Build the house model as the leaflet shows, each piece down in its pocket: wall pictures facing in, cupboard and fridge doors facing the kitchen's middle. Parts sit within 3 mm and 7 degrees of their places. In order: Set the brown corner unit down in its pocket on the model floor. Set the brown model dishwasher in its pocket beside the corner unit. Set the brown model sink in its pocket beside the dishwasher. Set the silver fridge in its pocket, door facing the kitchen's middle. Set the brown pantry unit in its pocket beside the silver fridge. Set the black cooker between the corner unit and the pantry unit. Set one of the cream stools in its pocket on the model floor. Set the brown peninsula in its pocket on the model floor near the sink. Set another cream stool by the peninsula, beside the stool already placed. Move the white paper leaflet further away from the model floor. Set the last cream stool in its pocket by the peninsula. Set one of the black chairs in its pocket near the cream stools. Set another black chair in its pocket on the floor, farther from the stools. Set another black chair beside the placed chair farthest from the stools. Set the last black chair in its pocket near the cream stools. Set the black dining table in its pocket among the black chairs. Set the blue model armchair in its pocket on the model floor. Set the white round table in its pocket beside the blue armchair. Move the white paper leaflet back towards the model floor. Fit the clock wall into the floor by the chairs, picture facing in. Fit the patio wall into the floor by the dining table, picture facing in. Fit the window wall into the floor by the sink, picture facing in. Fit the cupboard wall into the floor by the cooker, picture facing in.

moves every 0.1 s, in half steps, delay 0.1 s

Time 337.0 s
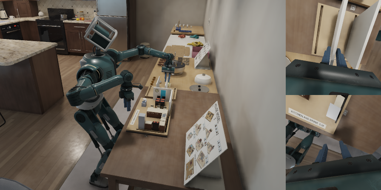C527 R476670533500600500543500410039e410634504 L555689684495597475402500520019e495633740

hold
L500500500500500500496
hold
L500500500500500500497
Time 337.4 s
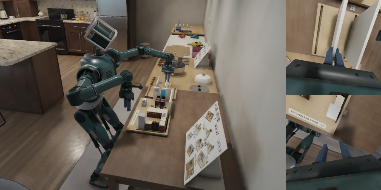C527 R476670533500600500543500410039e410634504 L555689684495597475402500520008e495633740

hold
hold
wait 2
L500480500
L500456500
